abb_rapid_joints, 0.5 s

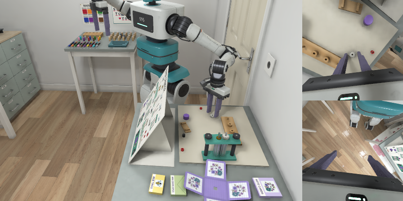R joints 128 34 -92 107 -54 99 -105, 354 -117 1167, 0 0 -100, 0 100 0, 128. L joints -53 30 65 121 -120 102 -27, 111 551 836, 0 0 -100, -4 -100 0, 40. Torso joints 379. Base. Camera 925 1124 1539, -49 -68 -55, -80 61 -3
T_ROB_R: MoveAbsJ [127.8,34.0,-91.9,106.7,-54.3,98.9,-105.0], vmax, fine, tool0;
T_ROB_R: g_MoveTo 128.0;
T_ROB_L: MoveAbsJ [-52.6,30.3,64.5,121.2,-119.6,102.4,-26.8], vmax, fine, tool0;
T_ROB_L: g_MoveTo 39.6;
Set_torso [378.7];
Set_base [0.0,0.0,0.0];

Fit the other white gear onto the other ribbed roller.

T_ROB_L: MoveAbsJ [-52.3,29.8,62.4,120.1,-121.1,100.4,-27.3], vmax, fine, tool0;
T_ROB_L: g_MoveTo 21.6;
Set_base [0.1,0.0,0.0];
